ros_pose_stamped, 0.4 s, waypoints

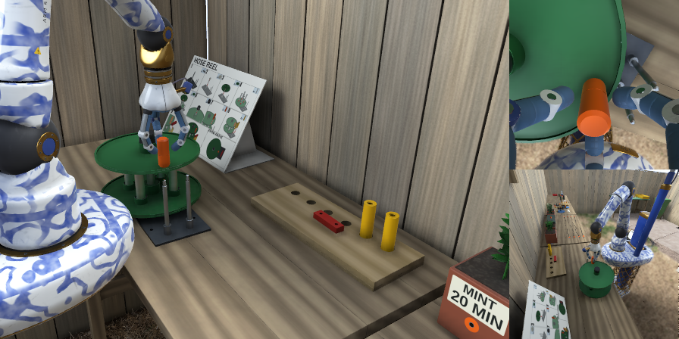R 364 161 200, 0 1 -100, -13 -99 -1, 40, tips 0 -29 146, 23 13 146, -25 14 146. Base. Camera -22 -800 613, 50 75 -42, 84 -55 2
pose: {position: {x: 0.3639, y: 0.1607, z: 0.2002}, orientation: {x: -0.998, y: 0.067, z: -0.002, w: 0.004}}
gripper: {position: 0.0400}
thumb: {thumb_x: 0.0000, thumb_y: -0.0287, thumb_z: 0.1461}
index: {index_x: 0.0233, index_y: 0.0135, index_z: 0.1461}
middle: {middle_x: -0.0245, middle_y: 0.0144, middle_z: 0.1460}
base: {forward: 0.0000, left: 0.0000, turn_left: 0.000}

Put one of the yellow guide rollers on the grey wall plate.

pose: {position: {x: 0.3646, y: 0.1602, z: 0.2134}, orientation: {x: -0.998, y: 0.067, z: -0.002, w: 0.003}}
gripper: {position: 0.0431}
thumb: {thumb_x: 0.0000, thumb_y: -0.0304, thumb_z: 0.1459}
index: {index_x: 0.0252, index_y: 0.0143, index_z: 0.1461}
middle: {middle_x: -0.0255, middle_y: 0.0143, middle_z: 0.1468}
base: {forward: 0.0000, left: -0.0002, turn_left: 0.000}
